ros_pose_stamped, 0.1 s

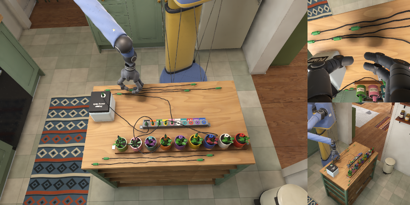R 495 -688 987, 15 -18 -97, 56 83 -7, 25, tips 0 -25 158, 15 23 160, -15 24 161. Base. Camera 1235 -769 2071, -48 15 -87, 37 93 -4
pose: {position: {x: 0.4947, y: -0.6878, z: 0.9872}, orientation: {x: 0.285, y: 0.951, z: -0.066, w: 0.101}}
gripper: {position: 0.0252}
thumb: {thumb_x: 0.0000, thumb_y: -0.0246, thumb_z: 0.1583}
index: {index_x: 0.0152, index_y: 0.0226, index_z: 0.1602}
middle: {middle_x: -0.0152, middle_y: 0.0235, middle_z: 0.1606}
base: {forward: 0.0000, left: 0.0000, turn_left: 0.000}

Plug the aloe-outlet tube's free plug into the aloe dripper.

pose: {position: {x: 0.4697, y: -0.7142, z: 0.9819}, orientation: {x: 0.430, y: 0.898, z: -0.045, w: 0.079}}
gripper: {position: 0.0253}
thumb: {thumb_x: 0.0000, thumb_y: -0.0248, thumb_z: 0.1584}
index: {index_x: 0.0152, index_y: 0.0227, index_z: 0.1596}
middle: {middle_x: -0.0152, middle_y: 0.0233, middle_z: 0.1605}
